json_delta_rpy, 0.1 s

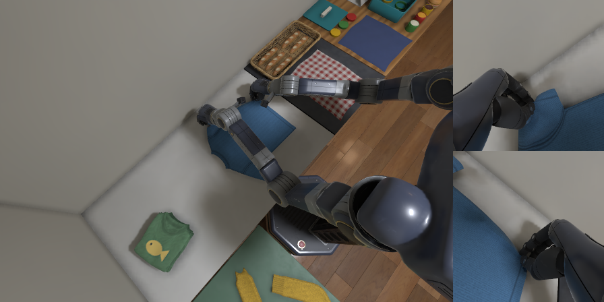R 586 -87 22, 8 0 -100, 100 0 8, 0, tips 17 45 122, 23 57 127, 3 52 124, -12 48 122, -27 50 110. L 652 143 45, 9 0 -100, -100 0 -9, 0, tips 16 -49 120, 17 -59 125, 4 -54 124, -12 -51 122, -27 -54 109. Base. Camera 248 420 930, 27 -23 -94, -73 -69 -4

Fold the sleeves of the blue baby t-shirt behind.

{"right": {"position": {"x": -0.8, "y": 0.9, "z": 2.6}, "rotation": {"roll": -0.4, "pitch": -0.8, "yaw": 0.0}}, "left": {"position": {"x": -4.9, "y": 0.1, "z": 9.6}, "rotation": {"roll": 0.0, "pitch": -0.8, "yaw": 0.0}}}
